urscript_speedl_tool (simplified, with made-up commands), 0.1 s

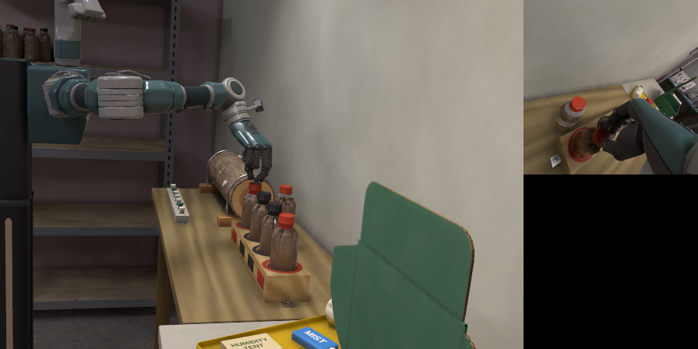R 6 297 1456, 0 100 -1, 73 0 -68, 12, tips 15 33 125, 24 60 126, 6 60 126, -10 40 66, -22 39 59. Base. Camera 489, 1 20 98, 100 -7 0

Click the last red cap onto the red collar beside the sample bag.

speedl(in_tool([0.003, 0.001, 0.009, 0.00, 0.00, 0.00]), a=5)
rq_move(235)
set_thumb([0.000, 0.000, 0.000])
set_index([-0.009, -0.017, -0.003])
set_middle([0.000, -0.018, -0.003])
set_ring([0.000, 0.000, 0.000])
set_little([0.000, 0.000, 0.000])
set_base([0.000, 0.000, 0.00])
